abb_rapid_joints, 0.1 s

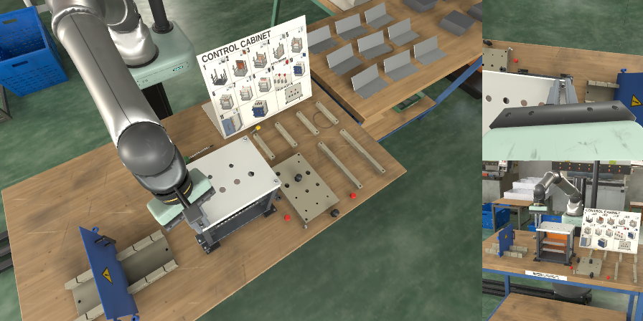R joints 20 53 28 52 -18 57 -12, 792 -84 239, 37 8 -93, 21 -98 0, 9. Torso joints 593. Base. Camera 935 -81 750, -40 26 -88, 52 86 2
MoveAbsJ [20.4,53.4,27.6,52.3,-17.7,57.0,-12.0], vmax, fine, tool0;
g_MoveTo 9.4;
Set_torso [592.7];
Set_base [0.0,0.0,0.0];

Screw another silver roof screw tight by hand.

MoveAbsJ [15.5,51.1,20.2,54.6,-19.4,54.8,8.9], vmax, fine, tool0;
g_MoveTo 0.1;
